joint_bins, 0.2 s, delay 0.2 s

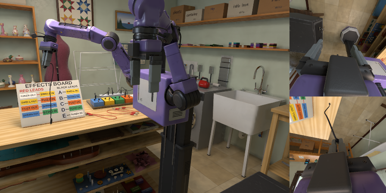R joints 148 -6 -42 61 74 -107 151, 580 -372 1290, 25 15 -95, -52 85 0, 11. L joints 170 -20 -47 93 59 -115 -7, 384 394 1303, 0 0 -100, 0 -100 0, 94. Torso joints 775. Base. Camera 660 859 1413, -50 -83 -26, -86 51 3

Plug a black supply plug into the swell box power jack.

126 129 129 125 128 126 131 0 127 129 128 127 128 128 129 255 128 103 128 128
